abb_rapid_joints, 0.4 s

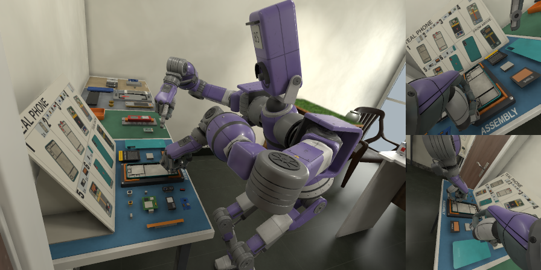R joints 111 65 -50 118 99 -79 -2, 469 -186 122, 0 0 -100, 58 82 0, 0, tips 33 78 94, 29 110 121, 5 40 64, -10 37 59. L joints 129 32 -90 129 54 -94 96, 475 27 29, 4 0 -100, -100 0 -4, 0, tips 18 -35 106, 19 -55 108, 7 -44 64, -10 -42 57. Torso joints 290. Base. Camera 643 568 442, -38 -82 -42, -93 34 17
T_ROB_R: MoveAbsJ [110.9,64.9,-50.5,117.7,99.0,-79.3,-2.2], vmax, fine, tool0;
T_ROB_R: g_MoveTo 0.0;
T_ROB_R: Set_thumb [32.5,78.2,94.4];
T_ROB_R: Set_index [29.0,110.3,121.3];
T_ROB_R: Set_middle [5.4,40.2,64.1];
T_ROB_R: Set_ring [-9.8,37.4,58.8];
T_ROB_L: MoveAbsJ [128.5,31.7,-90.3,128.7,54.3,-93.9,96.1], vmax, fine, tool0;
T_ROB_L: g_MoveTo 0.0;
T_ROB_L: Set_thumb [17.8,-35.4,105.9];
T_ROB_L: Set_index [19.2,-54.9,107.5];
T_ROB_L: Set_middle [6.5,-44.4,64.4];
T_ROB_L: Set_ring [-10.0,-42.0,57.2];
Set_torso [289.6];
Set_base [0.0,0.0,0.0];

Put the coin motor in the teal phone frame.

T_ROB_R: Set_thumb [32.5,78.4,95.1];
T_ROB_R: Set_index [29.0,110.1,121.4];
T_ROB_R: Set_middle [5.3,40.2,64.4];
T_ROB_R: Set_ring [-9.7,37.4,58.7];
T_ROB_L: MoveAbsJ [127.6,31.9,-91.2,128.4,53.3,-93.3,95.3], vmax, fine, tool0;
T_ROB_L: Set_thumb [18.3,-39.3,104.0];
T_ROB_L: Set_index [19.8,-51.0,105.5];
T_ROB_L: Set_middle [6.5,-44.6,65.0];
T_ROB_L: Set_ring [-9.9,-41.3,58.0];
Set_base [-0.1,0.3,0.0];
